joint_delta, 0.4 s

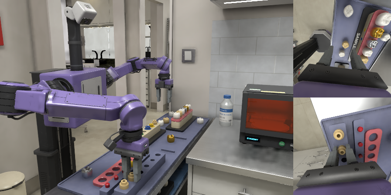R joints 130 73 45 101 -50 -99 -26, 480 -414 55, 0 0 -100, -98 18 0, 26. L joints 130 70 61 119 -37 -113 -18, 428 289 138, 0 0 -100, 98 -18 0, 55. Torso joints 749. Base. Camera 716 -1052 445, -28 94 -21, 96 28 -1

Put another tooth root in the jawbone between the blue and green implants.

R527499503498529463515474 L500501500501500500500500
